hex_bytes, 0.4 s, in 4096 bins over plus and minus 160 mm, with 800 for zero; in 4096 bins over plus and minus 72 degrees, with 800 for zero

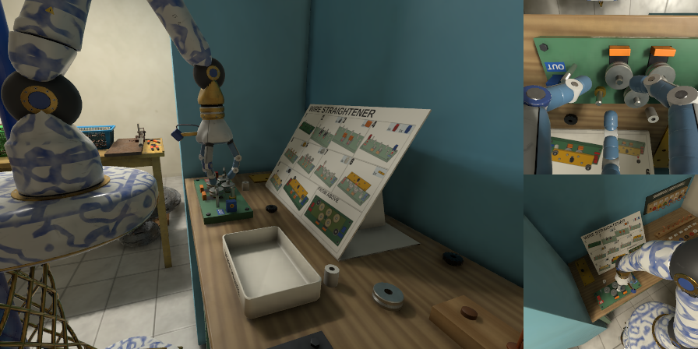R -116 196 634, 3 100 1, 18 -2 98, 49, tips 0 -33 146, 28 16 147, -28 16 147. Base. Camera 280, 0 29 96, 100 -1 0

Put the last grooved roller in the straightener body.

4A955A72A8088017E9A34800800800800800800800800800800800800
